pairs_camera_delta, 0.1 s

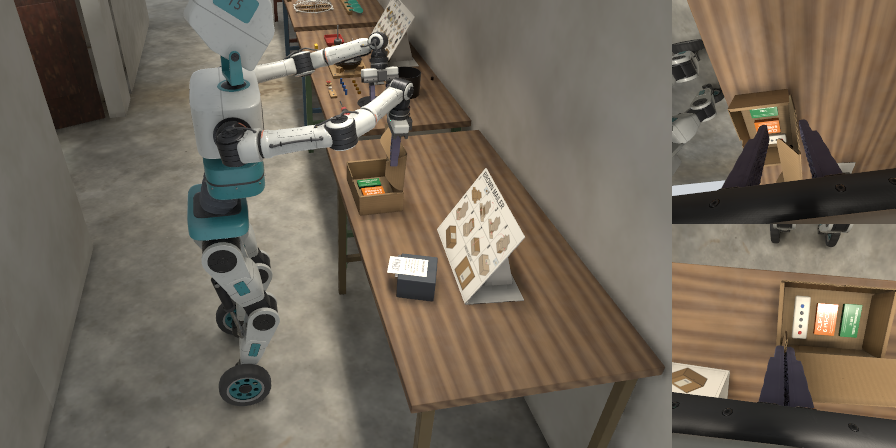R 194 -210 1994, -3 81 59, -10 -59 80, 2. L 168 -406 2192, 7 96 29, 98 -12 16, 44. Base. Camera 2039, -1 -80 -60

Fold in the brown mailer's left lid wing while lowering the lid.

R: position x=+0 y=+0 z=+0 rotation rx=+0.0 ry=+0.1 rz=+0.0 grip=+2 | L: position x=+15 y=-1 z=-4 rotation rx=+15.6 ry=-2.4 rz=+3.9 | base forward=+0 left=+0 turn_left=+0.0
